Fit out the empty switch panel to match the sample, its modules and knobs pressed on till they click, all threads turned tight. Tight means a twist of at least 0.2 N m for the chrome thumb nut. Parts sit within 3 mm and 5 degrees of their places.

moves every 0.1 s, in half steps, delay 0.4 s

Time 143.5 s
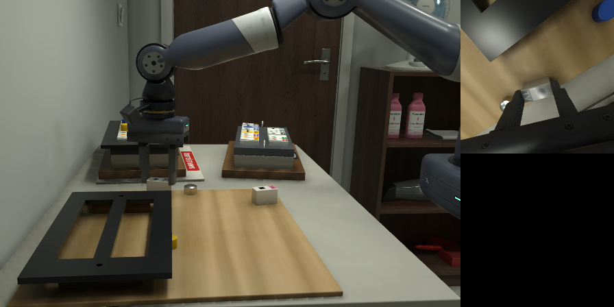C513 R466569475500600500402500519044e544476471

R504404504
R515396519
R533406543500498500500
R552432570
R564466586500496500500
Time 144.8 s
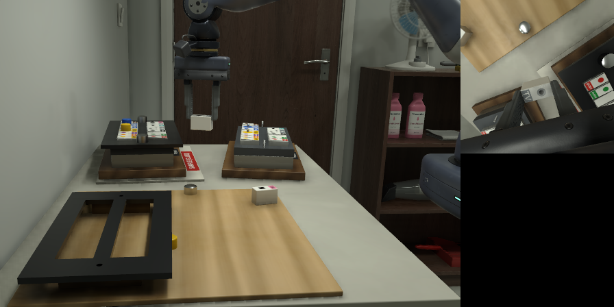C513 R487541505500600500401500515044e564449485

R572500597500496500500
R571502596500496500500
R571502596501496499500
R570500597503496500500
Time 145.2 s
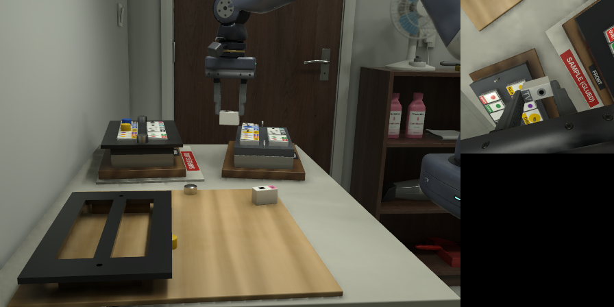C513 R501541523500600500401500513044e572444494

R568504593501496501500
R567510591500496500500
R550522568
R526534536
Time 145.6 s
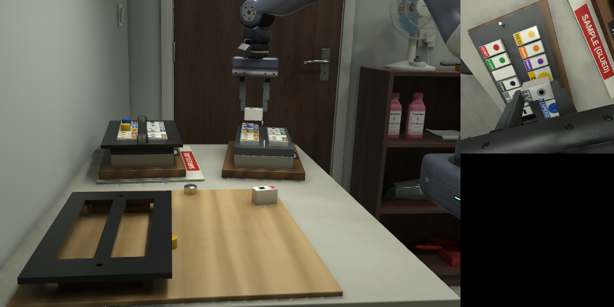C513 R518542547500600499400500509044e579443503

R510532510
R503516500
hold
hold
